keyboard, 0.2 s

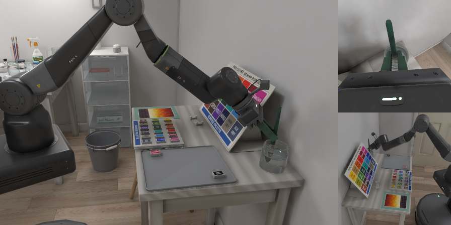R 327 378 734, 70 68 -22, -30 0 -95, 13. Base. Camera 1292, 1 39 92, 100 -2 0

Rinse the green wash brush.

> d13 f1 x5
